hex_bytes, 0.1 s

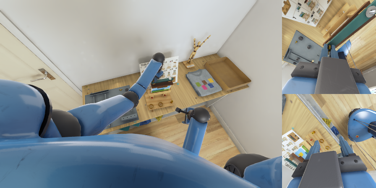R 309 704 205, 8 97 24, -22 25 -94, 66. L 112 680 506, 0 100 0, 71 0 -70, 12. Base. Camera 1734, 0 88 48, 100 0 0

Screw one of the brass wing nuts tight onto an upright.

8008008008008008004B37FC807801806805AAAFFF800800800
